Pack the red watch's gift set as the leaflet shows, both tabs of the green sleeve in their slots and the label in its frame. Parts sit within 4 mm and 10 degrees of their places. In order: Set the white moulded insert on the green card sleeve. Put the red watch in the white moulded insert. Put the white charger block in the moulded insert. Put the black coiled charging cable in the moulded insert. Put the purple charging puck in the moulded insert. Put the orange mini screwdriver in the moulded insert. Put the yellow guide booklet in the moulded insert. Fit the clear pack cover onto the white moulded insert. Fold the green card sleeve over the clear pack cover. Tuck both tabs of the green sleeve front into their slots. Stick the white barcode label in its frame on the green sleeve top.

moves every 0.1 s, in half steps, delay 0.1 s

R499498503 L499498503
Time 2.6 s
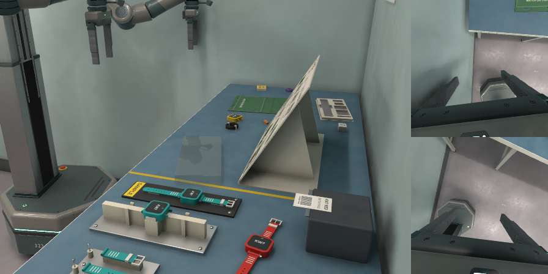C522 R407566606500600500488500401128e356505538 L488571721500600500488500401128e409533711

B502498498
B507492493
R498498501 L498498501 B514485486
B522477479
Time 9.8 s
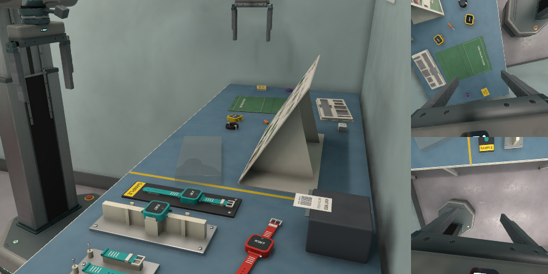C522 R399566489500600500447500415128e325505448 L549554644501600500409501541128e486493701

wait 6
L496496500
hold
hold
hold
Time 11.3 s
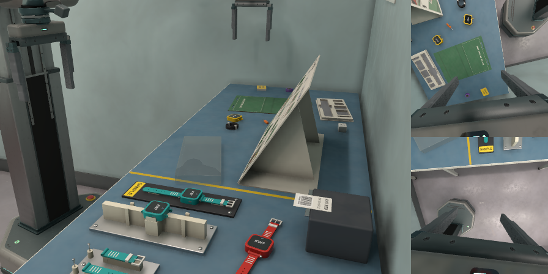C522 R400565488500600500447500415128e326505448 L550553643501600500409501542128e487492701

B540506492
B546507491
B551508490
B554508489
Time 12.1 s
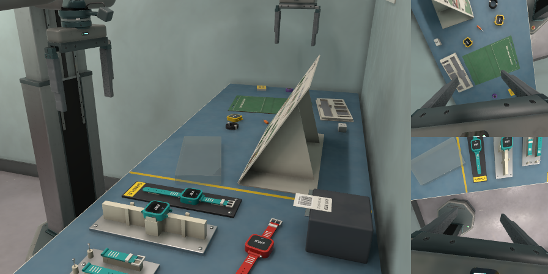C522 R432566468500600500442500419128e353505433 L590554614500600500412500547128e528492677

B545507491
B538505492
L494494501 B529504493
B520503495
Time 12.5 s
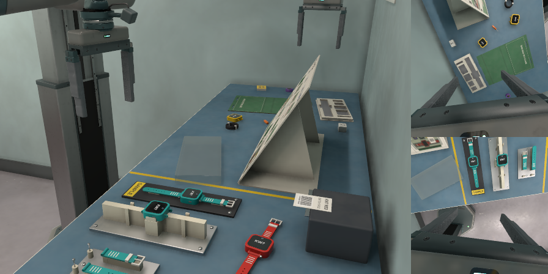C522 R445566458500600500440500420128e366505425 L607554601500600500413500550128e547492665

B511502497
hold
hold
hold
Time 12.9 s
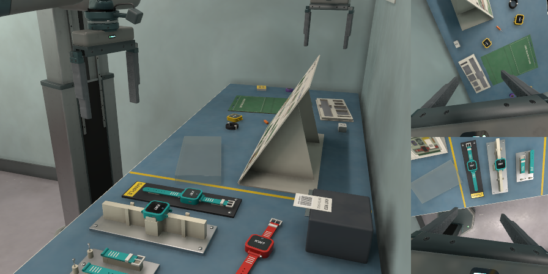C522 R447565456500600500439500421128e369505423 L610553597500600500414500550128e553491661

hold
hold
hold
hold
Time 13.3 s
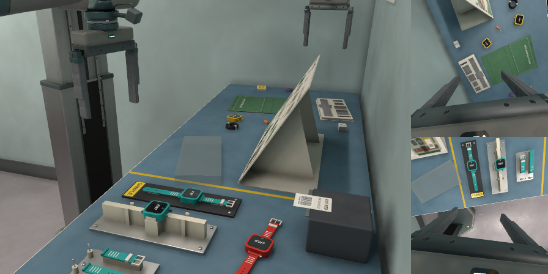C522 R447566456500600500439500421128e369505423 L610553597500600500414500550128e553492660

hold
hold
hold
hold
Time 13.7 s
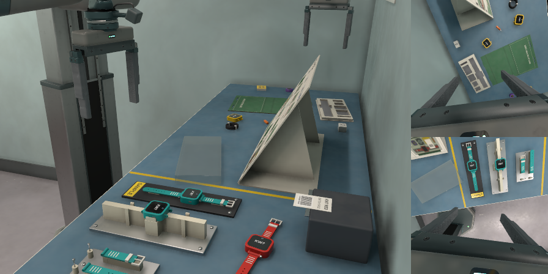C522 R447565456500600500439500421128e369505423 L610553597500600500414500550128e553492660

hold
R498498501
Re504504498 Le502506495
Re505508497 L496496502e504510494
Re505514497 Le505514496
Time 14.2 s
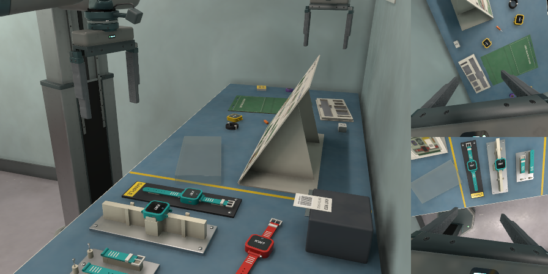C522 R447565456500600500439500421128e369505423 L610553597500600500414500550128e553492660

Re506516495 L498494501e504518494
R498496501e508520494 Le505522493
Re510522493 Le505526493
Re510526493 Le505528493
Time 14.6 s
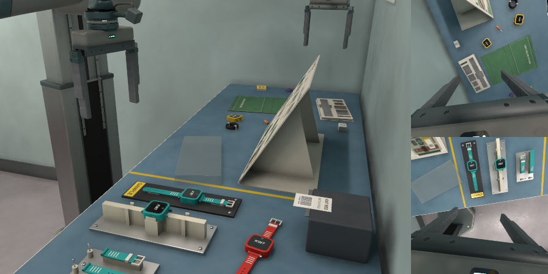C522 R447565456500600500439500421128e370507422 L610553597500600500414500550128e553494660

Re510528493 Le507530492
Re512530492 Le507532492
Re514532491 Le509534491
Re514534491 Le508538489
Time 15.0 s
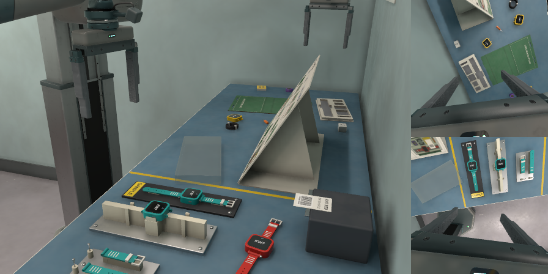C522 R447565456500600500439500421128e371511421 L610553597500600500414500550128e554499660

Re514532491 Le508536489
Re514532493 Le507536488
Re514530493 Le507532488
Re514528493 Le507532488
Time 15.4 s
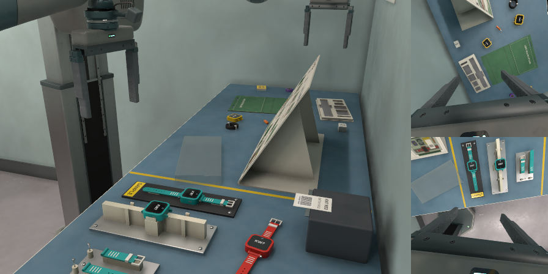C522 R447565456500600500439500421128e373516420 L611553597500600500414500550128e555504659

Re514528493 Le507532488
Re514528493 Le507532488
Re514528493 Le509532487
Re516528492 Le509532487
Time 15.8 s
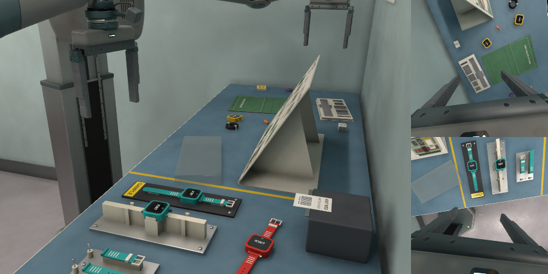C522 R447565456500600500439500421128e375521419 L610553597500600500414500550128e556510658

R498500501e516532492 Le508534485
R497500499e517532494 L498498501e508534485
Re517530494 Le508534485
Re515526495 Le508530485
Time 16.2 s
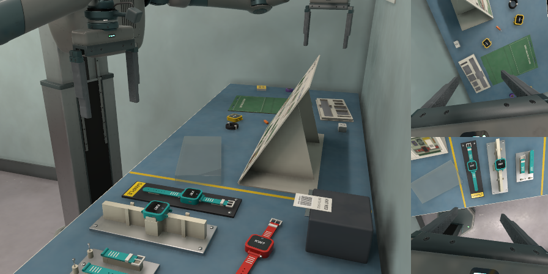C522 R447565456500600500439500421128e377525417 L610553597500600500414500550128e557515657

Re513522496 Le506526486
R498500501e512518497 L497498499e506518488
Re510514497 L496500500e504514489
hold
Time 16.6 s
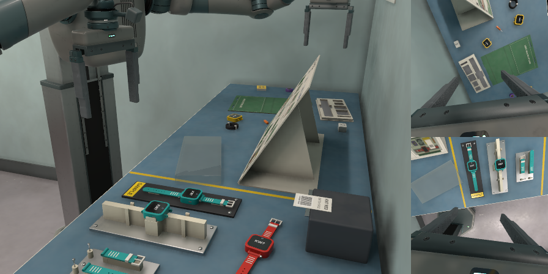C522 R447565456500600500439500421128e379529417 L611553597500600500414500550128e558519655

hold
hold
hold
L512518510500494500500e498494505
L527542518500488500500e495488513
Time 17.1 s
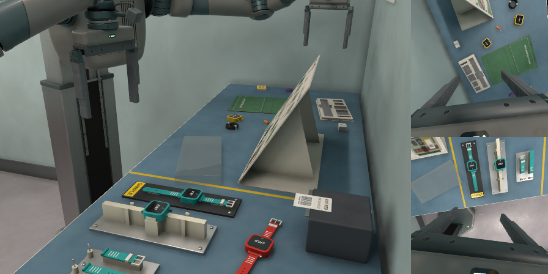C522 R447565456500600500439500421128e379530416 L610553597500600500414500550128e558520655

L538582528500482500500e494496519
L542616531500478500500e494516514
L542642531500476500500
L541654529499474498500
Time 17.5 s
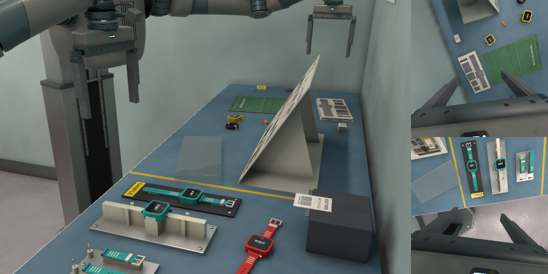C522 R447565456500600500439500421128e379530416 L615564601500600500410500543128e557519658

L540658527499474498500
L538656528499476498500
L544638532499478498500
L548616535501480497500
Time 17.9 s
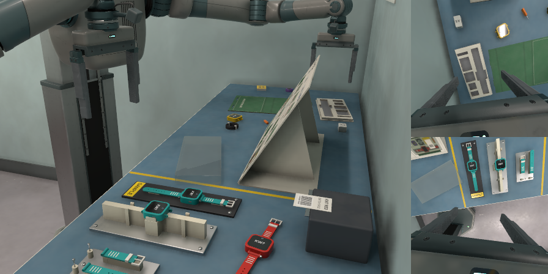C522 R447565456500600500439500421128e379530416 L622590605499600500404499530128e556528658

L537586526501484497500
L520562515
L505536506
L498518501
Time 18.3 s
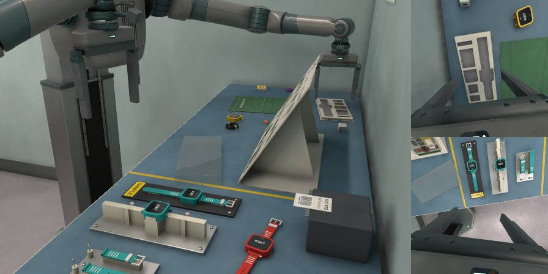C522 R447565456500600500439500421128e379530416 L629607610499600500402499520128e556534654

L497506499
hold
hold
hold
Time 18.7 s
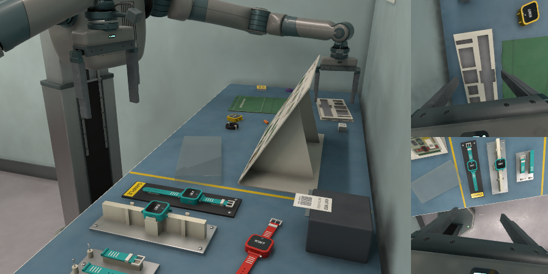C522 R447565456500600500439500421128e379530416 L629609610500600500402500520128e556535654

L499518498498502501500
L500536496
L500544496
L500538496
L497526499
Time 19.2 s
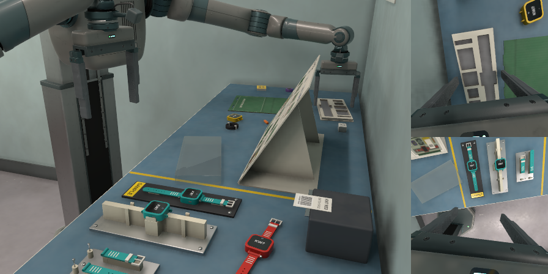C522 R447565456500600500439500421128e379530416 L629614609500600500402500521128e556537652

L497516499499500498494
hold
L498500501500500500494
hold
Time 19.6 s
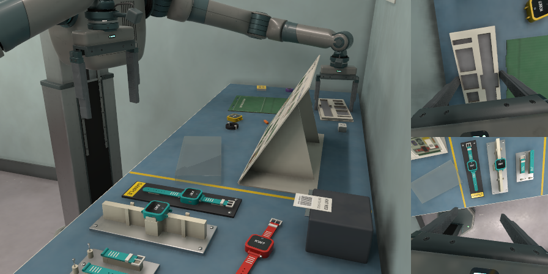C522 R447565456500600500439500421128e379530416 L630617609500600499402500521122e556539651

L498500501500500500494
hold
L498498501
L498494501
L498486501
L498472501
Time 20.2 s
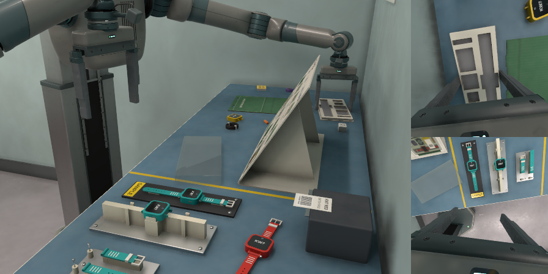C522 R447565456500600500439500421128e379530416 L630617609500600499402500521116e556539651

L497460499
L497458499
L497464499
hold
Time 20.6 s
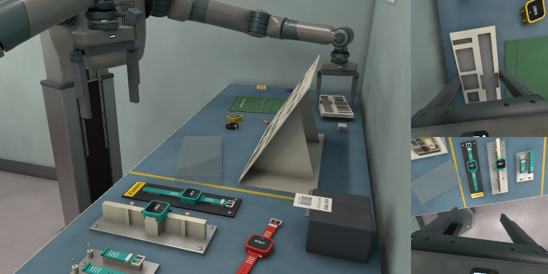C522 R447565456500600500439500421128e379530416 L630613609500600499402500521116e556537652

L498488501
hold
hold
hold
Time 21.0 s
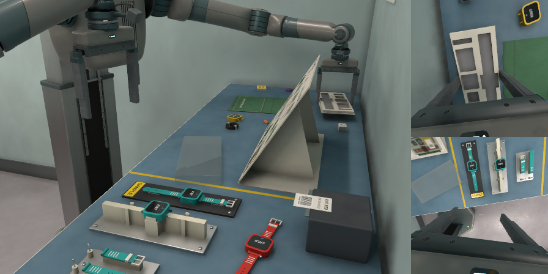C522 R447565456500600500439500421128e379530416 L630610609500600499402500521116e556536653

L489480496
L479462493
L464436486
L451418481
L447412479
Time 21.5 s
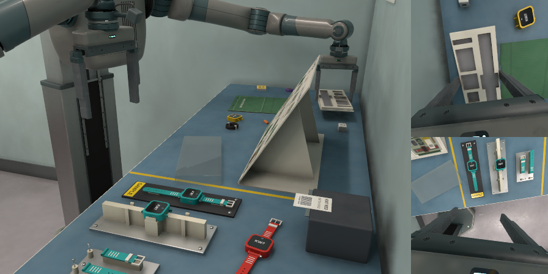C522 R447565456500600500439500421128e379530416 L627606608500600500402500521116e556535655

L451416481
L459436484
L467458487
L479478493
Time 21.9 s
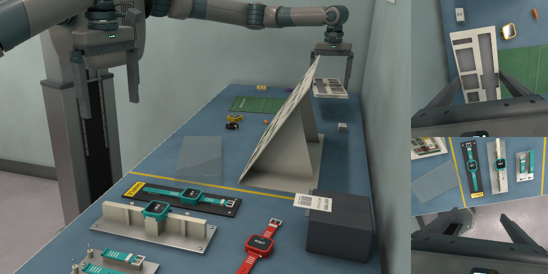C522 R447565456500600500439500421128e379530416 L620593605501600499402501521116e554530660

L488490497
hold
hold
hold
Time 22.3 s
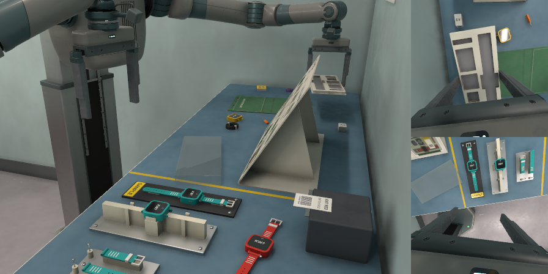C522 R447565456500600500439500421128e379530416 L617590604500600499402500521116e554530661

B500498504
B498494516
B496487532
B494480548
B493475560
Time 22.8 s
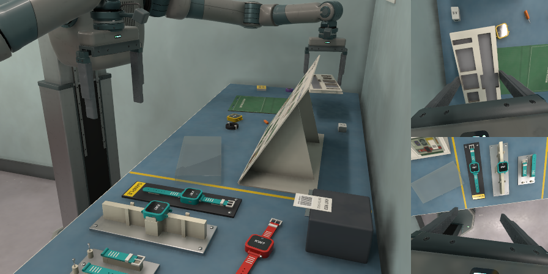C522 R451566457500600500443500418128e385530414 L614591612500600500401500516116e548530666

B492472567
B492471569
B493473566
B494476558
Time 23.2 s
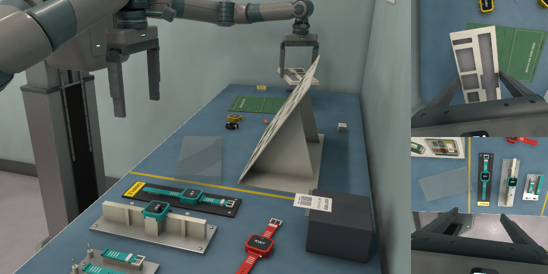C522 R464565459500600500459500409128e407530405 L595590642500600499400500498116e520530684

B495482546
B496488531
hold
L498498501
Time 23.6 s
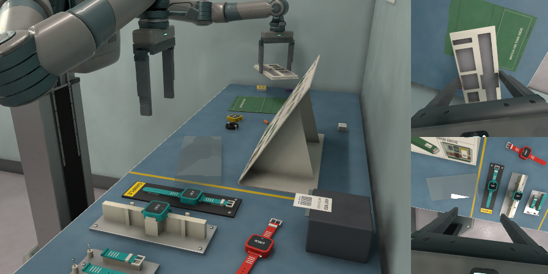C522 R474566463500600500472500404128e425530402 L578590662500600499401500484116e498530693

hold
hold
hold
hold
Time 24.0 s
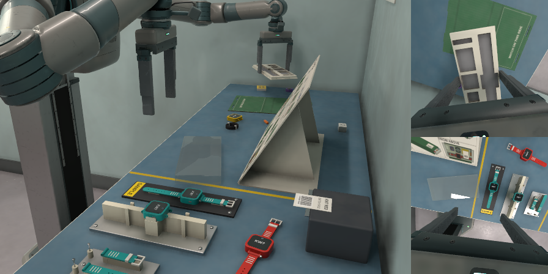C522 R474566464500600500473500404128e425530402 L578591663500600499401500483116e498530693

hold
hold
hold
R513500480500520500460e490482494 L483500479500510500500
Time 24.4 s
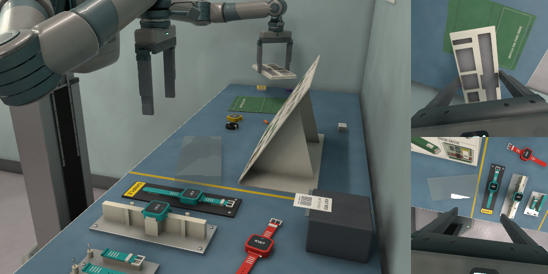C522 R474565463500600500473500404128e425530402 L578590663500600499401500483116e498530693

R531502458500540500460e478462486 L467506456500520500500
R555510425500560500460e470442484 L445520424500530500500
R573520403500570500474e473454486 L431532400500536500500
R586532385499580498500e480480492 L417532380500540500500
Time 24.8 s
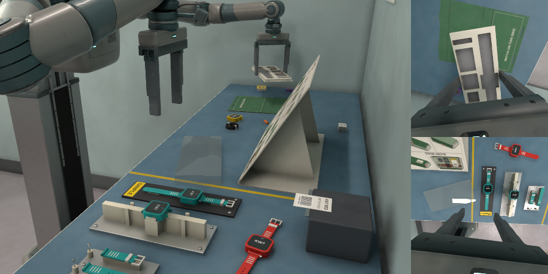C522 R480566456499600500452500412074e423525400 L573592656500600500400500494116e497530694

R592542378499586498500e492502497 L412526374501542502500
R593550375499590498500 L419532384499540503500
R591554376499592498500 L432544406499534503500
R593556380496594497500 L455550440498524501500
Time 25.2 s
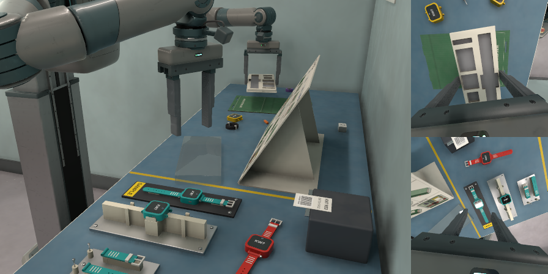C522 R495573437499600501417500444070e421523399 L560598636500600501401500517116e496534694

R593554380496594497500 L476548469
R594552381496594497500 L490538489
R593546380497592499500 L496526497
R587538387497588499500 L498516501
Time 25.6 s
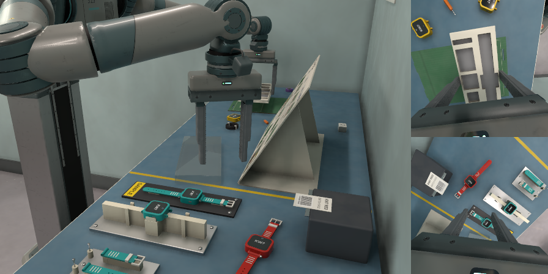C522 R510582418499600501400499493070e426526401 L556606631500600500403500525116e497538692

R579526397497582499500 L498510501
R561516419496574497500
R544506443496566497500 L498502501
R525502468496546497500
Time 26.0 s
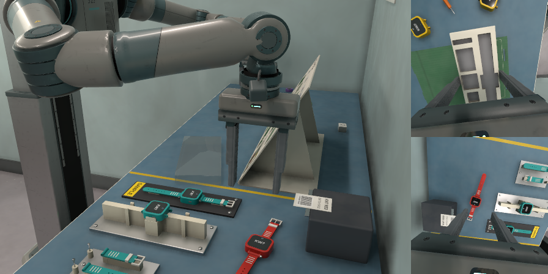C522 R523587401499600501407499538070e437528406 L556608630500600500403500525116e496539692

hold
R505498496
hold
hold
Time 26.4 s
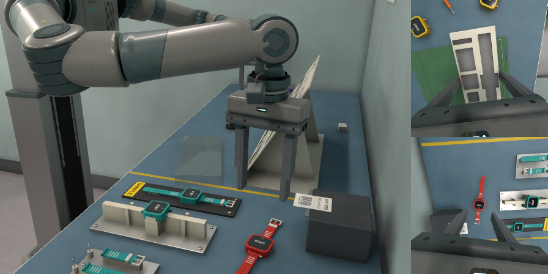C522 R525587399500600500414500552070e440528407 L556608630500600500403500525116e496539692

hold
hold
hold
hold
R496496502
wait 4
L482504509
L468514516
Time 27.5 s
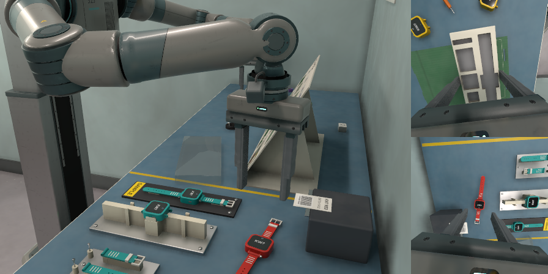C522 R525587399500600500414500552070e440528407 L556608630500600500403500525116e496539692

L459526520
L462534514
L474532510
L482526504
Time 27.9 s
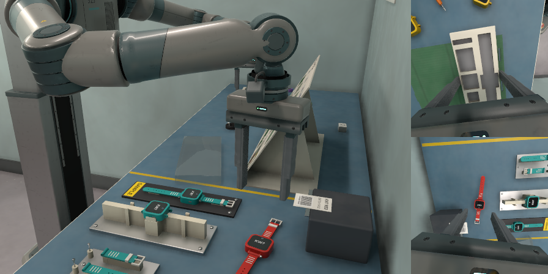C522 R525586399500600500414500552070e440528407 L551611633500600500403500525116e493539695

L490518503
L494512501
L498508501
L498504501500500500510
